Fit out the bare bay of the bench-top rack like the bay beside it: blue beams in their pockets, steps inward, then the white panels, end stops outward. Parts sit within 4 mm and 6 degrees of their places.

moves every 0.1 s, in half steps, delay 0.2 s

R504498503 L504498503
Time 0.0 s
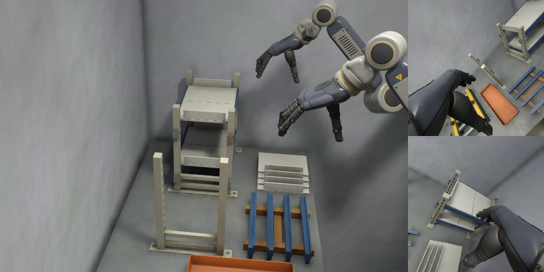C530 R564640582500600500407500536096t515488623i521606624m504606625r487607622l472604602e639644555 L566625471500600500593500464096t515512623i521394624m504394625r487393622l472396602e631624419

hold
Ri501500500r500489501l500498501
R503500501i502500500m501500500r500458494l502476507
Ri502500500m502500500r502437467l506446496
Rm502500500r503451448l507440468
Rl505463455
Rl501490466
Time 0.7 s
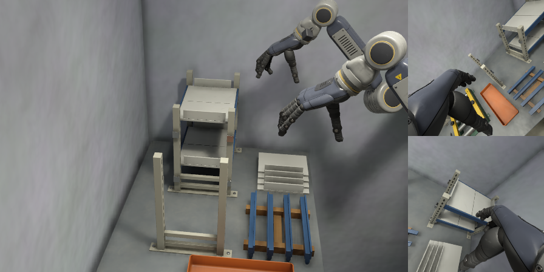C530 R564640582500600500407500536096t515488623i523605624m505606625r489549601l476561605e639644555 L566625471500600500593500464096t515512623i521394624m504394625r487393622l472396602e631624419

Rl500500486
Rr500500495l500501494
B501503502
B504509507
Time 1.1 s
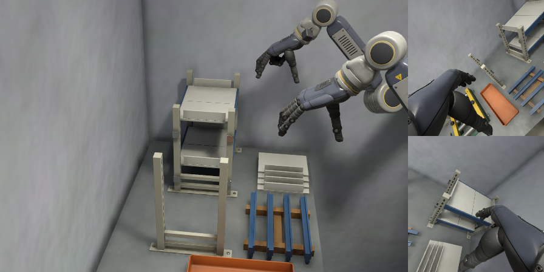C530 R564640582500600500407500536096t515488623i523606624m506606625r490540570l478538563e639644555 L566625471500600500593500464096t515512623i521394624m504394625r487393622l472396602e631624419

B509518515
B513528522
B517537528
B520543533
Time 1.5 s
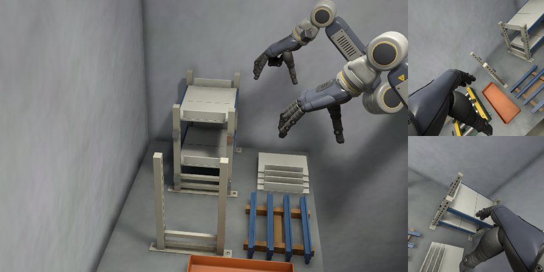C530 R559640575500600500406500533096t515488623i523606624m506606625r490540566l479539560e632644547 L564624464500600500594500467096t515512623i521394624m504394625r487393622l472396602e629624410

L500502491 B522549538
B523553541
B524555543
B524556544
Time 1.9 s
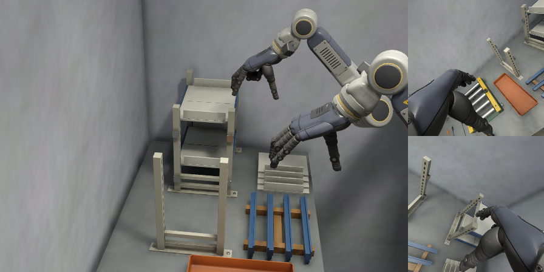C530 R539641543500600500403500523096t515488623i523606624m506606625r490540566l479539560e615644522 L555625433500600500597500477096t515512623i521394624m504394625r487393622l472396602e627625386

B523556544
B523553542
B522549538
B520544534
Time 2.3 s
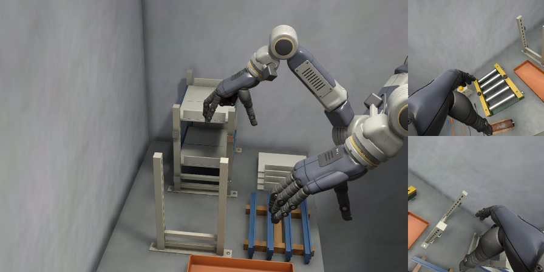C530 R520641501500600500400500509096t515488623i523606624m506606625r490540566l479539560e598644491 L551625394500600500600500490096t515512623i521394624m504394625r487393622l472396602e629625358

B516537529
B513529523
B509520516
B506511509
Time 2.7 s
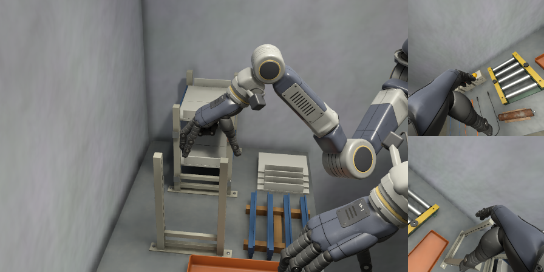C530 R510641468500600501400500500096t515488623i523606624m506606625r490540566l479539560e589644469 L551626365500600501600500500096t515512623i521394624m504394625r487393622l472396602e631624339

hold
hold
hold
hold
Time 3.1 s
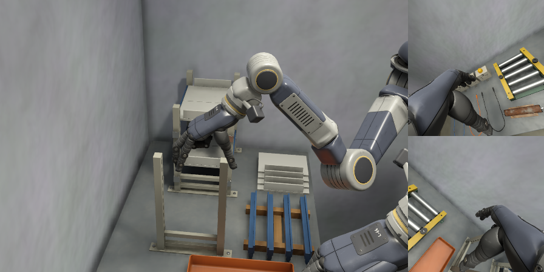C530 R508640461500600500400500497096t515488623i523606624m506606625r490540566l479539560e588644465 L552625359500600500600500503096t515512623i521394624m504394625r487393622l472396602e632624336

hold
R501500497 L503500496
R501496502
R498488510499498503500
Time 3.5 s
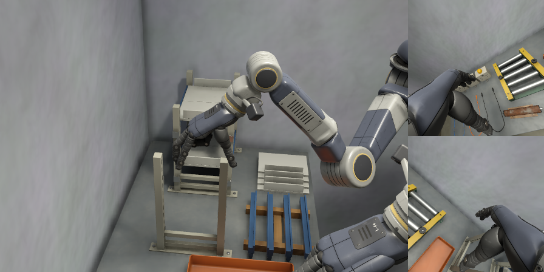C530 R508640461500600500400500497096t515488623i523606624m506606625r490540566l479539560e588644465 L552625359500600500600500503096t515512623i521394624m504394625r487393622l472396602e632625336

R496478514499494507500e488498511
R492466515500490513500e483500518
R491454516502486517500e478498523
R488442520504484520500e472494528
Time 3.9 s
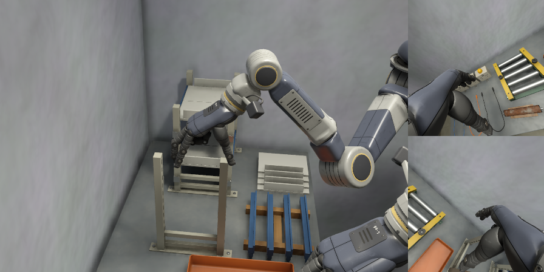C530 R507637463497600500400497494096t515488623i523606624m506606625r490540566l479539560e585644467 L552625360500600500600500503096t515512623i521394624m504394625r487393622l472396602e632624336

R489434522508480523500e467494536
R492426523510476527500e463492542
R495418525514472531500e463492549 L502498504
R501414524520468534500e460490557
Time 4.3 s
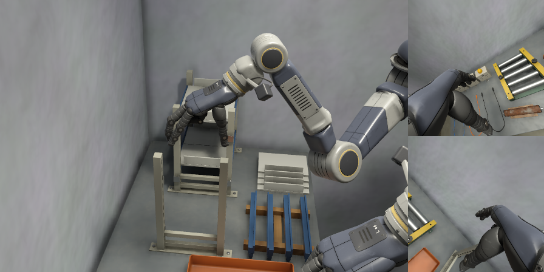C530 R503624466481598504404482480096t515488623i523606624m506606625r490540566l479539560e579642474 L552625359500600500600500503096t515512623i521394624m504394625r487393622l472396602e632624336

R509418520526464536500e461490564
R515422515532462535500e461490572
R523430508539460536500e463488580
R529444503548458536500e468486585
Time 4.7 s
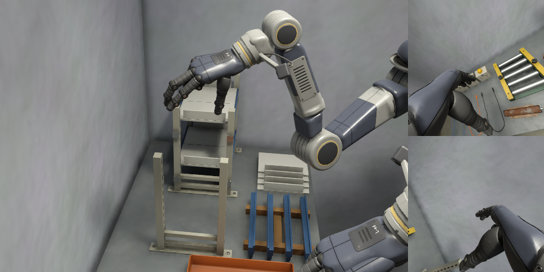C530 R502606471454588512419465453096t515488623i523606624m506606625r490540566l479539560e570640488 L552625360500600500600500503096t515512623i521394624m504394625r487393622l472396602e632624336

R535462497554454533500e474486591
R542484494561452529500e480484594
R545508492567452523500e486484602
R545536492570452517500e494480605
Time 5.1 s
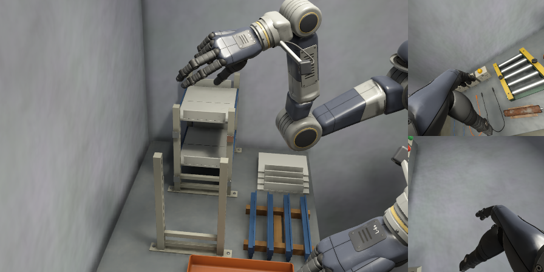C530 R508595471428566522450473418096t515488623i523606624m506606625r490540566l479539560e564637508 L552625359500600500600500503096t515512623i521394624m504394625r487393622l472396602e632624336

R546564496573450509500e503478607
R548590506574448499500e511482607
R552612518574448490500e518480599
R559628530572448482500e526478597
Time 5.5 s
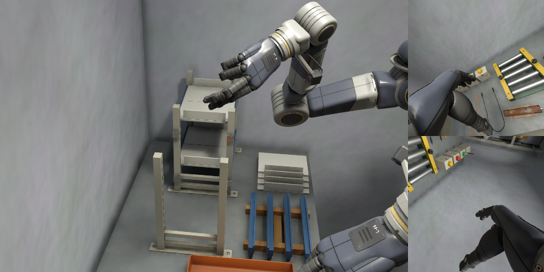C530 R517604469413544523485520403096t515488623i523606624m506606625r490540566l479539560e565633531 L552625359500600500600500503096t515512623i521394624m504394625r487393622l472396602e632625336

R567638546566450472500e534476598
R577642561560452464500e541476594
R588642573554454456500e546478587
R601634580544458450500e550480578
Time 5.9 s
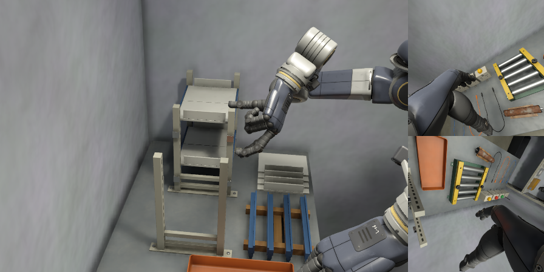C530 R530632476413548513526565429096t515488623i523606624m506606625r490540566l479539560e572628552 L552625359500600500600500503096t515512623i521394624m504394625r487393622l472396602e632625336

R611620581536462445500e551480570
R617602580528466442500e552480563
R622584576519472442500e551480554
R624566568513478443500e549484546
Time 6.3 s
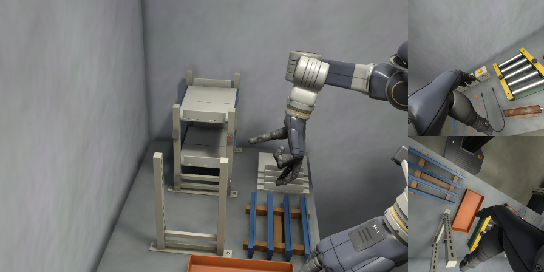C530 R553662492433574507568565465096t515488623i523606624m506606625r490540566l479539560e584623568 L552625360500600500600500503096t515512623i521394624m504394625r487393622l472396602e632625336

R621548558508482446500e545486537
R612534549501486450500e545484533
R600522540499490455500e540488529
R587512528497494461500e532490522
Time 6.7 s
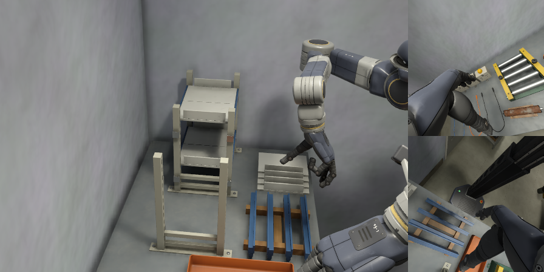C530 R580676506467594505593534483096t515488623i523606624m506606625r490540566l479539560e595620577 L552625360500600500600500503096t515512623i521394624m504394625r487393622l472396602e632625336

R574506520496496466500e527494517
R558502515496498475500e523498513
R540498511496498484500e515494508
R523500506497498490500e505496502
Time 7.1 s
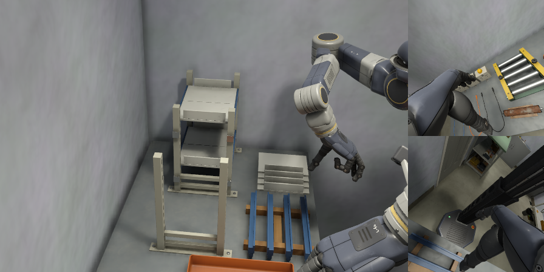C530 R599678512494600502599506487096t515488623i523606624m506606625r490540566l479539560e601618581 L552625360500600500600500503096t515512623i521394624m504394625r487393622l472396602e632624336

hold
hold
hold
hold
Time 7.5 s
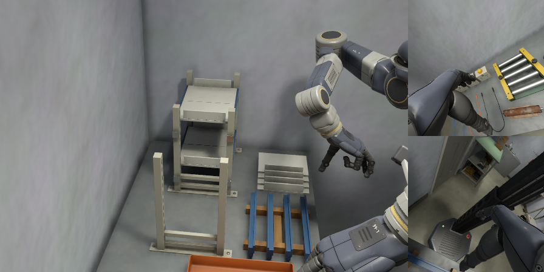C530 R603679513500600500599500488096t515488623i523606624m506606625r490540566l479539560e602617582 L552625360500600500600500503096t515512623i521394624m504394625r487393622l472396602e632624336

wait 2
R504498503
hold
R504500503
hold
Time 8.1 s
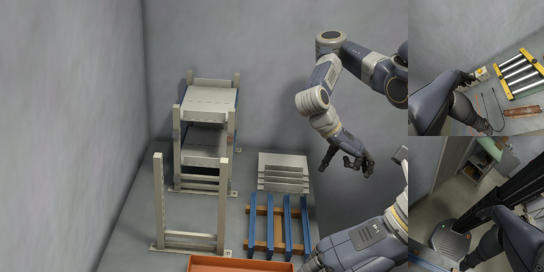C530 R604678513500600500599500488096t515488623i523606624m506606625r490540566l479539560e603617582 L552625360500600500600500503096t515512623i521394624m504394625r487393622l472396602e632625336

hold
R490520503t500503501i500494501m500497500
R473542505t500511501i500485501m500488500
R460562505t500512501i500486501m500488500
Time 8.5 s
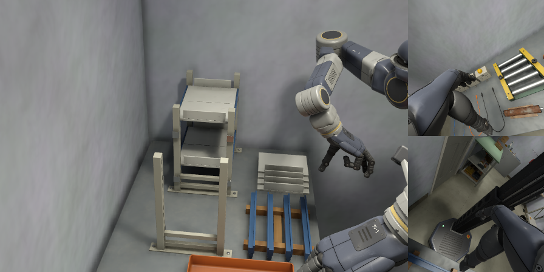C530 R603680513500600500599500488096t515488623i523604625m506606625r490540566l479539560e602618582 L552625360500600500600500503096t515512623i521394624m504394625r487393622l472396602e632624336

R449574507t500512500i501489500m500488500e475534482
R445582507500500500500t500511500i501489500m500488500e475538482
R447584507t500513500i500489500m500488500e474540477
R458588506t500513500i500489500m500488500e479544477
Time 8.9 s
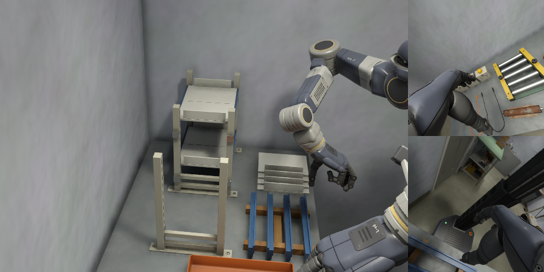C530 R592696514500600500599500488069t515504624i524586626m506589625r490540566l479539560e598626579 L552625360500600500600500503096t515512623i521394624m504394625r487393622l472396602e632624336

R469588505t500511500i500488500m500488500e482542478
R484576504t500510500i500494500m500488500e487538480
R495556503t500509500i500494500m500495500e496528488
R501530502t500503500m500496500e498516492
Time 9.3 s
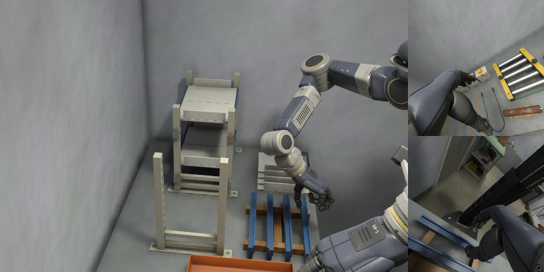C530 R584715515501600500599499488039t515519625i524572626m506574625r490540566l479539560e594635574 L552625360500600500600500503096t515512623i521394624m504394625r487393622l472396602e632625336

Rt500503500
R503500501t500503499i500497499m500496499l500500499
R503500501500502500500t500502500i500500499m500499500
Ri500501500
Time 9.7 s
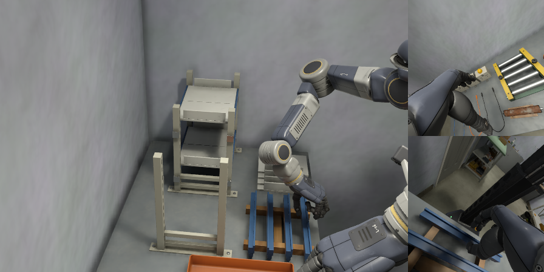C530 R584719515500600500599500488030t515524624i524568625m506569625r490540566l478539560e594637573 L552625360500600500600500503096t515512623i521394624m504394625r487393622l472396602e632624336

R500502500
R500520500l501500500
R499538498498500501500
R502546499
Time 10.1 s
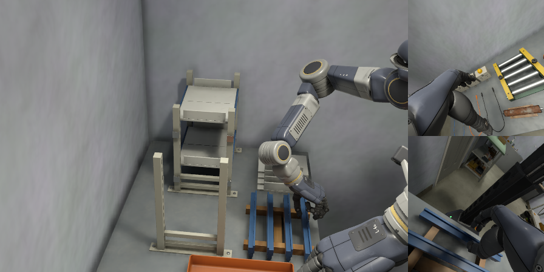C530 R584721515500600500599500487030t515525624i524569625m506569625r490540566l479539559e594639573 L552625360500600500600500503096t515512623i521394624m504394625r487393622l472396602e632624336

R502542499t500505500i500496500m500496500
R503528501i500495500m500495500
R501512502t500505500i500495500m500495500
Rt500505500i500494500m500495500
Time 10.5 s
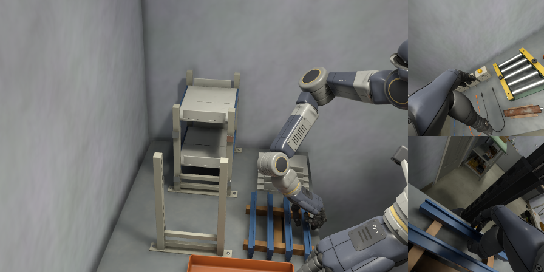C530 R584729515500600500599500487023t515528625i524566626m506566625r490540566l479539559e594644571 L552625360500600500600500503096t515512623i521394624m504394625r487393622l472396602e632624336

Rt500504500i500495500m500495500
R503500501t500505500i500494500m500495500
Rt500504499i499498499m500498499
Rt501511496i499496498m500496497r500501498l500500499
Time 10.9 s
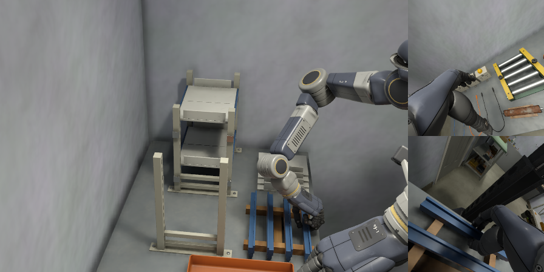C530 R584730515500600500599500487015t515531625i524561626m506561626r490540566l479539559e594644570 L552625360500600500600500503096t515512623i521394624m504394625r487393622l472396602e632624336

Rt501517494i498493497m500494496r500500497l500500497
Rt502518494i499492497m500492496r500500497
Ri499491497r500500497l501500497
R503494501r500500497e493492499
R503472501m499492497r500500497l501501498
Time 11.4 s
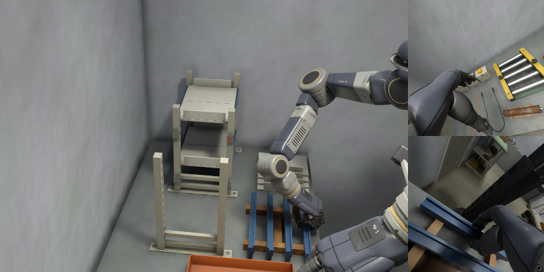C530 R584730515500600500599500487013t515533624i524561625m507561625r490540563l479539556e594644570 L552625360500600500600500503096t515512623i521394624m504394625r487393622l472396602e632624336

R501446502r500500497l500500498
R503428501500504500500
R504422503500510500500r500501497l500500498e511462521
R505434509500522500500e523466526
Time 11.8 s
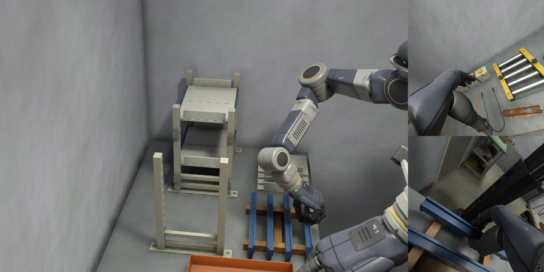C530 R584720515500600500599500486013t515533624i524561625m506561625r491540559l479539554e594639573 L552625360500600500600500503096t515512623i521394624m504394625r487393622l472396602e632625336

R502452512500534500500e533476528
R498472510500538500500r499501499l500501499
R491486509500538500500
R489494508499538498500
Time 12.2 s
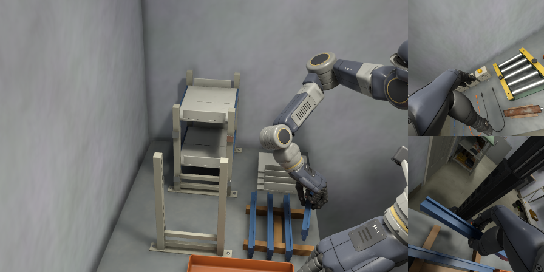C530 R584709517500600500594500465013t515533624i524561625m506561625r490541557l479540552e601633579 L552625360500600500600500503096t515512623i521394624m504394625r487393622l472396602e632625336

R487496505499540498500r500501499l500501499
R484498504500540500500e530502514
R484498504501538502500e526500511
R484496504500538500500e525502509
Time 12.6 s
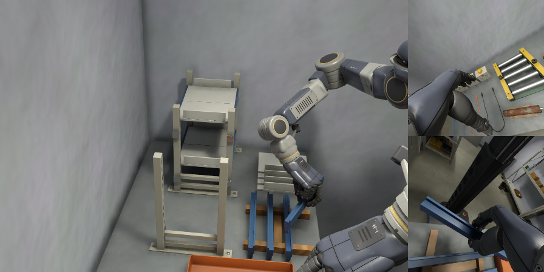C530 R581708518501600499579499439013t515533624i524561625m506561625r490542556l478541551e608635582 L552625360500600500600500503096t515512623i521394624m504394625r487393622l472396602e632625336

R483496502498538501500e527506508
R481498503498538501500e527506508
R483498502500538500500
R483498502500538500500
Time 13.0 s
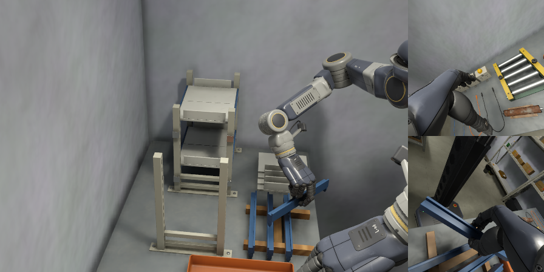C530 R576708518500600499558499419013t515533624i524561625m506561625r490542556l478541551e614635584 L552625360500600500600500503096t515512623i521394624m504394625r487393622l472396602e632625336

R483498502500538500500
R480498501500538500500
R480498501501538502500e521500505
R480498501499538503500e521496505
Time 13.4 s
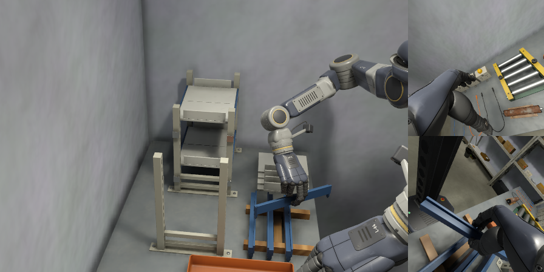C530 R572708519501600499532499405013t515533624i524561625m506561625r490542556l478542551e620637585 L552625360500600500600500503096t515512623i521394624m504394625r487393622l472396602e632625336

R480498504498538501500e520500503
R479498502500538500500
R479498502500538500500
R478498501500538500500
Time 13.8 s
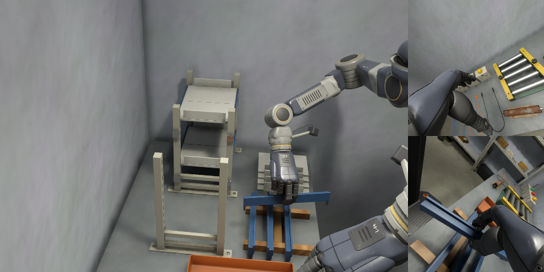C530 R567708519500600499504499400013t515533624i524561625m506561625r490542556l478542551e624637586 L552625360500600500600500503096t515512623i521394624m504394625r487393622l472396602e632625336

R476498501501538502500
R474496502501538502500
R472496503500540500500e502490504
R471496502500538500500e495486503
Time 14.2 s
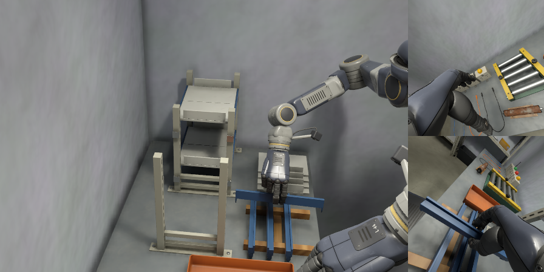C530 R561708520499600500475499403013t515533624i524561625m506561625r490542556l478542551e627637587 L552625360500600500600500503096t515512623i521394624m504394625r487393622l472396602e632625336

R469496501501538502500e492488502
R465498503501538502500e487490500
R465498503501538502500e479486500
R462494502501538502500
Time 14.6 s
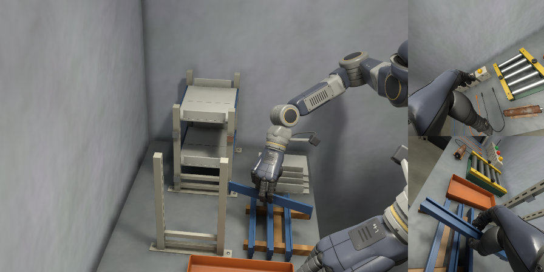C530 R554707520499600500448500415013t515533624i524561625m506561625r490542556l478541551e626635587 L552625360500600500600500503096t515512623i521394624m504394625r487393622l472396602e632625336

R461494503503540501500
R453494505503538501500
R443494508503536501500
R425492517504532500500
